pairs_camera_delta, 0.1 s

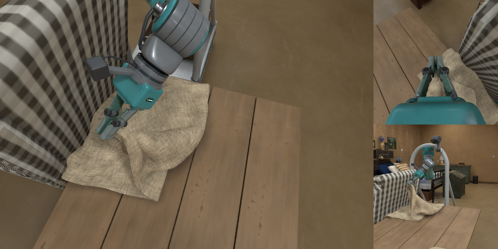R -156 11 402, -63 72 30, -64 -70 32, 4. Camera 1463, 4 -45 -89

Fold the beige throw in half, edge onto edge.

position x=-24 y=+0 z=+33 rotation rx=-0.1 ry=+1.8 rz=+3.6 grip=-4
